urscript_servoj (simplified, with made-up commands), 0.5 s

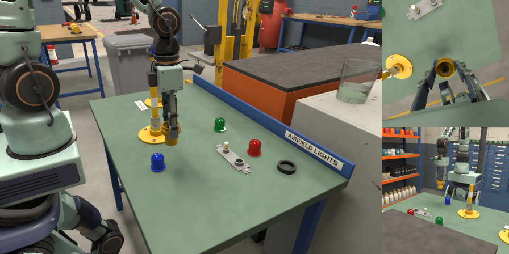R joints -27 6 -34 135 5 40 0, 349 -31 986, 1 0 -100, -17 -98 0, 56. Torso joints 381. Base. Camera 108 -612 1335, 41 77 -49, 88 -47 0
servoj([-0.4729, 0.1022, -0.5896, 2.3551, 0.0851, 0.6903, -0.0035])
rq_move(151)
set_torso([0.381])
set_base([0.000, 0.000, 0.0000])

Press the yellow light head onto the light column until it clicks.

servoj([-0.6154, 0.0583, -0.4391, 2.1702, 0.0325, 0.9073, 0.0502])
rq_move(168)
set_base([0.000, 0.000, 0.0003])
